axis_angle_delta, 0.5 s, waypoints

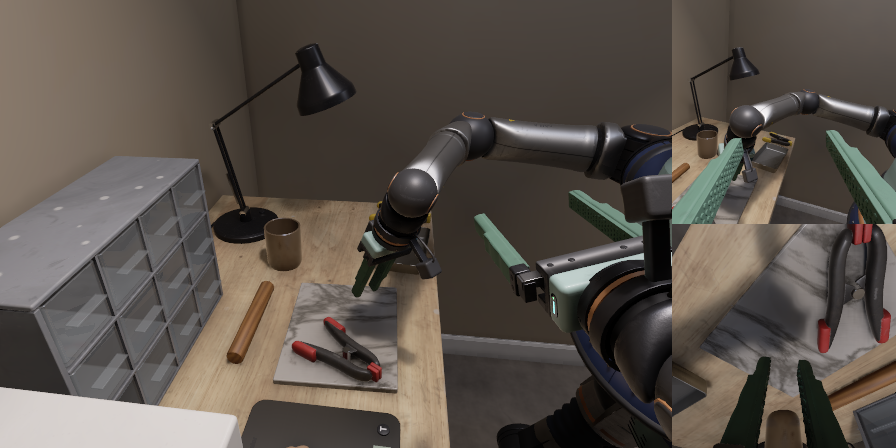R 514 -42 101, 29 -25 -92, 76 65 6, 26. L 341 187 375, 20 -98 -7, -95 -21 23, 80. Camera 466 581 579, 14 -86 -49, -99 -15 -2

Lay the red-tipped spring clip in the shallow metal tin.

right position: 2.4 9.3 -2.4; rotation: 0.01 0.00 1.00 15.0; gripper: 8.0
left position: 0.0 0.0 0.0
